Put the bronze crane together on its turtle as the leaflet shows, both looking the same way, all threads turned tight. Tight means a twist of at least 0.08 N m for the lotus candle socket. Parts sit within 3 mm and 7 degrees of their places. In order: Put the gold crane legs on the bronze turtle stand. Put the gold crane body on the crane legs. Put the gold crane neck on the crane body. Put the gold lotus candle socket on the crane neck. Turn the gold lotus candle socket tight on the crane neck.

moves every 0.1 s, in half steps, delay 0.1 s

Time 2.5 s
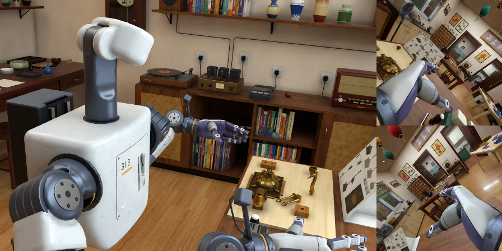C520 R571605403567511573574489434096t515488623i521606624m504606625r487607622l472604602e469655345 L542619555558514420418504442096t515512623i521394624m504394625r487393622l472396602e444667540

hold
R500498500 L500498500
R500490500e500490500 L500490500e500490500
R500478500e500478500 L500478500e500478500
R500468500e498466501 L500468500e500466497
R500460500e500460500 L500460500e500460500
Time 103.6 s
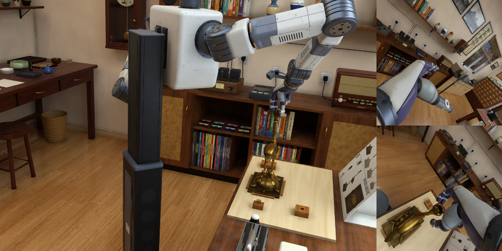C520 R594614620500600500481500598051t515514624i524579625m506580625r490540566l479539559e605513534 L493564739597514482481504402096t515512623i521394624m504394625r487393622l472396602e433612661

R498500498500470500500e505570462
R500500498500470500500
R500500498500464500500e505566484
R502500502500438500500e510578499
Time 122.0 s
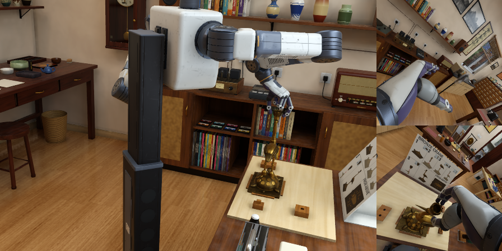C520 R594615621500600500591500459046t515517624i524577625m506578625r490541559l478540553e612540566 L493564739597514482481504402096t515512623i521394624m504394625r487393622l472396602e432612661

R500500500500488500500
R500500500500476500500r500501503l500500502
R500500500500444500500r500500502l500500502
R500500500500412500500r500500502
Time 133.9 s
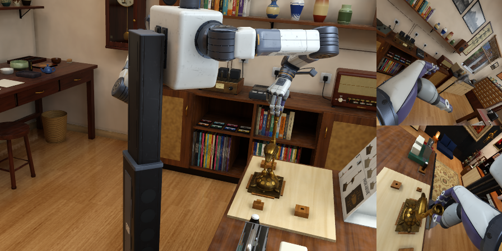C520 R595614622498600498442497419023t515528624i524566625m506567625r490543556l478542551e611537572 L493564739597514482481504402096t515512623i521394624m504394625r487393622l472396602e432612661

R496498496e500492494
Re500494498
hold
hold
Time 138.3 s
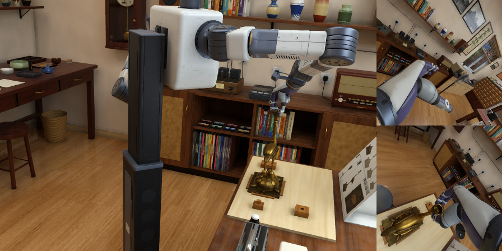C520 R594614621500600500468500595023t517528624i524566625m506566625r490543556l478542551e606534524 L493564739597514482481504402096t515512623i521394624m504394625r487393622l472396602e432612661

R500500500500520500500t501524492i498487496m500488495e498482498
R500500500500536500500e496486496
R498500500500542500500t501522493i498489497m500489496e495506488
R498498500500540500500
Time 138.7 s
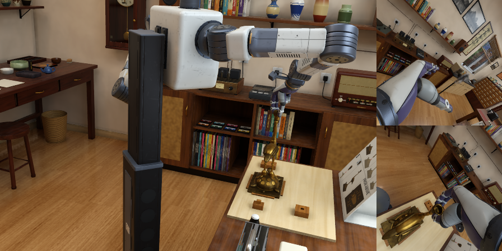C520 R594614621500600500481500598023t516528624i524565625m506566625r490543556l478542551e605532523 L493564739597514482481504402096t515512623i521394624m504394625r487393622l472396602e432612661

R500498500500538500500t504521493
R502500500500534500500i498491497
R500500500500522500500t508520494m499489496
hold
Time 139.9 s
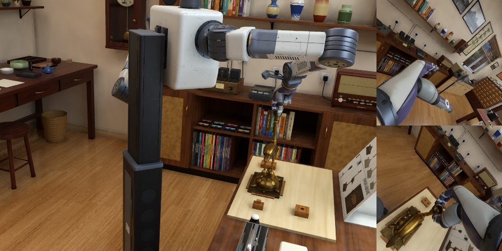C520 R594614621500600500497500600023t516528624i524565625m506567625r490543556l478542551e605534521 L493564739597514482481504402096t515512623i521394624m504394625r487393622l472396602e432612661

R500498502500484500500i498487496m500488495
Rt502525491i498486496m499487495
Rt501526491
hold
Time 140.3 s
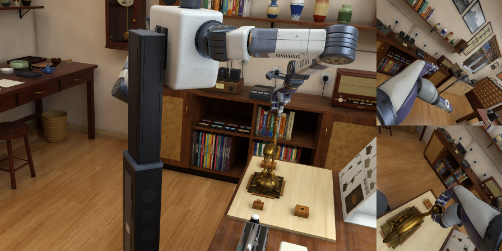C520 R594614621500600500485500599023t518528624i524566625m506566625r490543556l478542551e605533523 L493564739597514482481504402096t515512623i521394624m504394625r487393622l472396602e432612661

Rt501525491m500488495
R498500500500498500500t501524492i498487496
R498500500500494500500e500496500
R498498498500488500500t500523492i498488496m500489495e500496500
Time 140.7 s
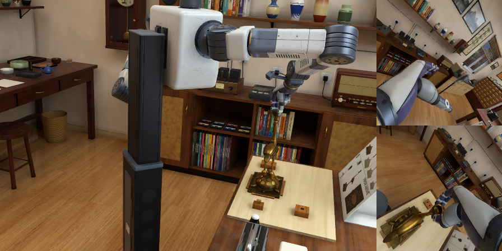C520 R594614621500600500484500599023t518528624i523566625m506566625r490543556l478542551e605533523 L493564739597514482481504402096t515512623i521394624m504394625r487393622l472396602e432612661

R500498498500484500500m500489496
R500500498500480500500t500522493
R498500496500478500500
R498498496500480502500
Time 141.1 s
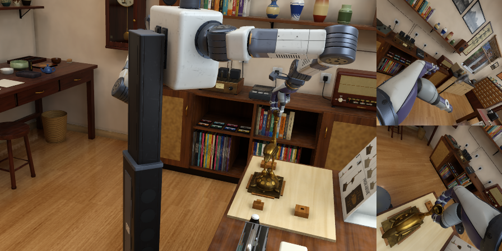C520 R594614621500600500473500596023t517528624i523565625m506566625r490543556l478542551e605533523 L493564739597514482481504402096t515512623i521394624m504394625r487393622l472396602e432612661

R498500498500484502500
hold
R498500500500502500500t499522493
R500500500500508500500e500486502
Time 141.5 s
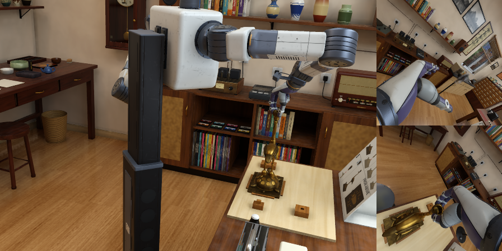C520 R594614620500600500464500593023t517528624i523565625m506566625r490543556l478542551e605535523 L493564739597514482481504402096t515512623i521394624m504394625r487393622l472396602e432612661

R500498498500512500500e498484498
R500498500500510500500
hold
hold
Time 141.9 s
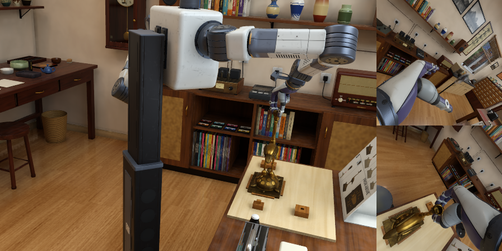C520 R594614620500600500471500596023t516527624i523565625m506566625r490543556l478542551e605533523 L493564739597514482481504402096t515512623i521394624m504394625r487393622l472396602e432612661

hold
R498500500500504500500
R498500500500508500500
R498500500500510500500
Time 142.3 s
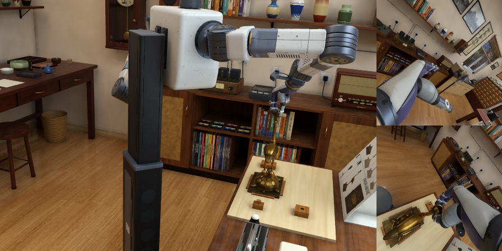C520 R593614620500600500473500596023t515527624i523565625m506566625r490543556l478542551e605532523 L493564739597514482481504402096t515512623i521394624m504394625r487393622l472396602e432612661

R498498500500510500500
hold
hold
hold
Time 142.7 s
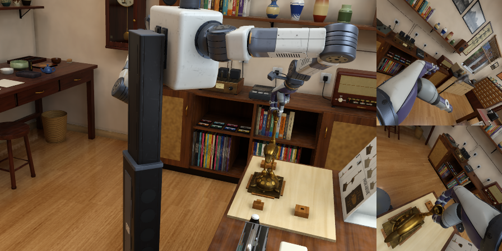C520 R593614620500600500478500597023t515527624i523565625m506566625r490543556l478542551e605532523 L493564739597514482481504402096t515512623i521394624m504394625r487393622l472396602e432612661

Rt500518495i499492498m500491497
Rt500507498i500497499m500497499
Rt500499500i500501500m500501500
Rt500497500i500503500m500503500
R500500500t500495500i500505500m500505500
Rt500485500i500516500m500515500r500500503l500500502
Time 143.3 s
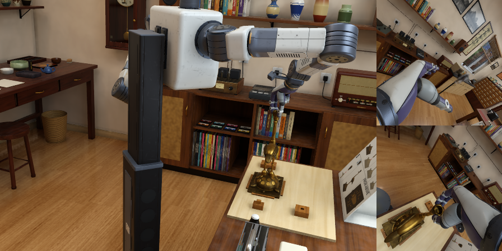C520 R593614620500600500478500597027t515525624i523567625m505568626r490543556l478542551e605532523 L493564739597514482481504402096t515512623i521394624m504394625r487393622l472396602e432612661

Rt500484500i500517500m500517500r500498506l501498505
Rt500488500i500512500m501512500r500496505l500498503
Rr500498505l501498505
Rr500501503l500500503
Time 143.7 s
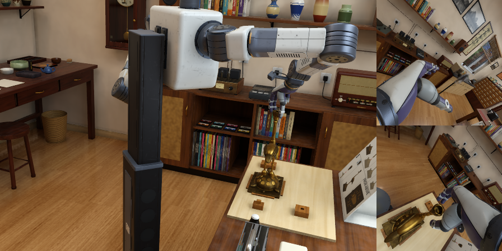C520 R593614620500600500478500597059t515510625i523583625m506584626r490541561l478540555e605532523 L493564739597514482481504402096t515512623i521394624m504394625r487393622l472396602e432612661

Rr500501503
Rr500500502l500500502
Rl501499502
R500494500r500499501
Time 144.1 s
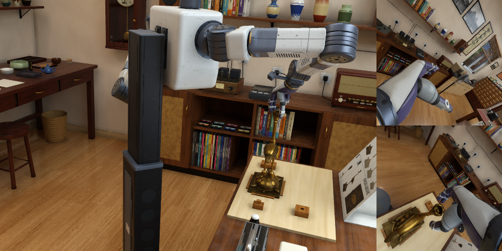C520 R593614620500600500478500597061t515509624i523584625m506585626r490541565l478540558e605532523 L493564739597514482481504402096t515512623i521394624m504394625r487393622l472396602e432612661

R500486500r500499501
R500476500
R500466498
R505454488
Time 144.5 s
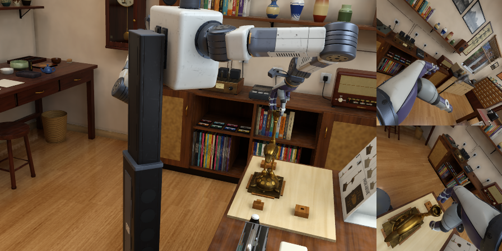C520 R593611620500600500478500597061t515509624i523584625m506585626r490540566l479539559e605531522 L493564739597514482481504402096t515512623i521394624m504394625r487393622l472396602e432612661

R512446477
R519442463e472484452
R522440453
R519450457
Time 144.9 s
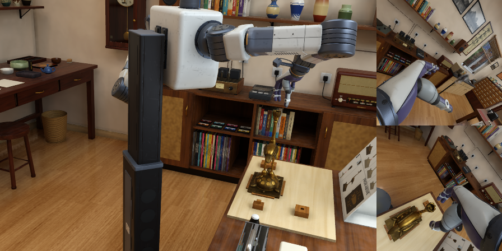C520 R596599615500600500478500597061t515509624i523584625m506585626r490540566l479539559e600528515 L493564739597514482481504402096t515512623i521394624m504394625r487393622l472396602e432612661

R514466469
R509484485
hold
hold
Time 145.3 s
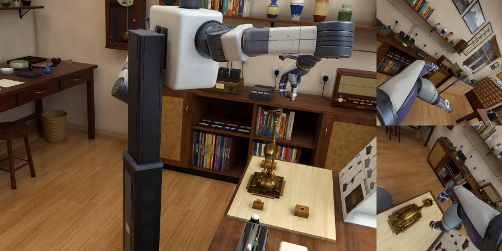C520 R598593609500600500478499597061t515509624i523584625m506585626r490540566l479539559e595528507 L493564739597514482481504402096t515512623i521394624m504394625r487393622l472396602e432612661

hold
R500500500
hold
hold
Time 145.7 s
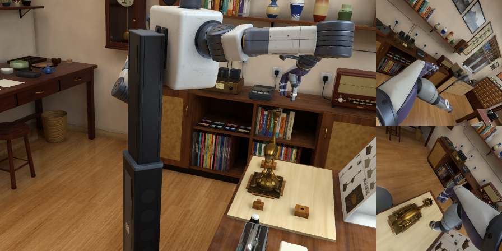C520 R599593609500600500478500597061t515509624i523584625m506585626r490540566l479539559e595528507 L493564739597514482481504402096t515512623i521394624m504394625r487393622l472396602e432612661

hold
hold
hold
hold
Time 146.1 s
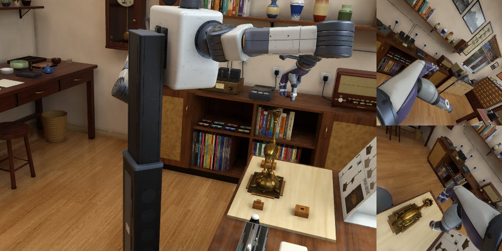C520 R599593609500600500478500597061t515509624i523584625m506585626r490540566l479539559e595528507 L493564739597514482481504402096t515512623i521394624m504394625r487393622l472396602e432612661

hold
hold
hold
hold
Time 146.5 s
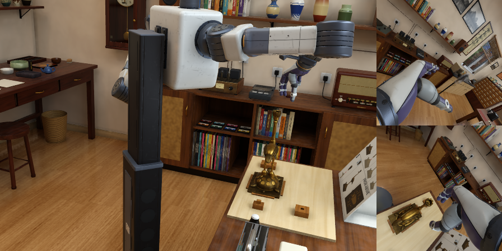C520 R599593609500600500478500597061t515509624i523584625m506585626r490540566l479539559e595528507 L493564739597514482481504402096t515512623i521394624m504394625r487393622l472396602e432612661

done
